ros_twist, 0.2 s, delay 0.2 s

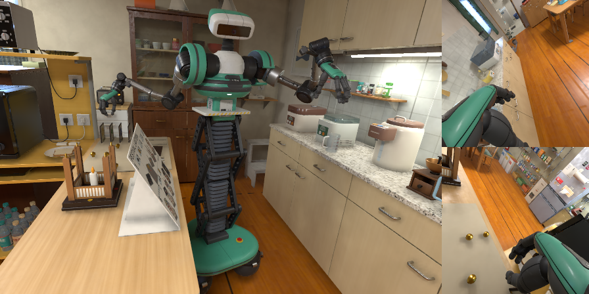R -366 -560 1059, 2 0 -100, 33 -94 0, 20, tips 15 29 124, 24 64 126, 6 64 125, -10 40 66, -21 39 59. L 535 167 1268, 0 0 -100, -100 0 0, 96, tips 15 12 123, 21 -106 124, 4 -106 125, -13 -107 122, -28 -104 102. Base. Camera 1201 -677 1367, -83 46 -32, 47 88 6

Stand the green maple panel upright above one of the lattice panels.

right_twist: {linear: {x: -0.164, y: 0.014, z: -0.066}, angular: {x: -0.03, y: 0.01, z: -0.71}}
right_gripper: {position: 0.020}
right_thumb: {thumb_x: 0.000, thumb_y: 0.000, thumb_z: 0.000}
right_index: {index_x: 0.000, index_y: 0.000, index_z: 0.000}
right_middle: {middle_x: 0.000, middle_y: 0.000, middle_z: 0.000}
right_ring: {ring_x: 0.000, ring_y: 0.000, ring_z: 0.000}
right_little: {little_x: 0.000, little_y: 0.000, little_z: 0.000}
left_twist: {linear: {x: 0.000, y: 0.000, z: 0.000}, angular: {x: 0.00, y: 0.00, z: 0.00}}
left_gripper: {position: 0.096}
left_thumb: {thumb_x: 0.000, thumb_y: 0.000, thumb_z: 0.000}
left_index: {index_x: 0.000, index_y: 0.000, index_z: 0.000}
left_middle: {middle_x: 0.000, middle_y: 0.000, middle_z: 0.000}
left_ring: {ring_x: 0.000, ring_y: 0.000, ring_z: 0.000}
left_little: {little_x: 0.000, little_y: 0.000, little_z: 0.000}
cmd_vel: {linear: {x: 0.000, y: 0.000}, angular: {z: 0.00}}
